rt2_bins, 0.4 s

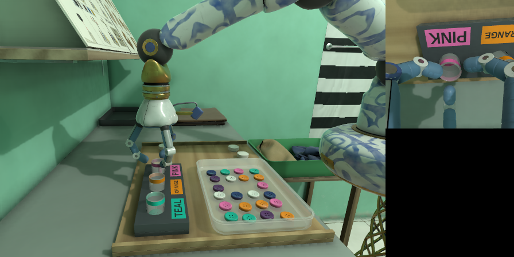R 649 77 859, 0 0 -100, 46 89 0, 35, tips 0 -19 132, 25 14 138, -26 15 137. Base. Camera 570 592 1092, 0 -96 -28, -100 0 2

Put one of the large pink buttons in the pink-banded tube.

0 128 129 139 128 128 130 134 129 109 138 138 134 134 118 134 135 128 128 128
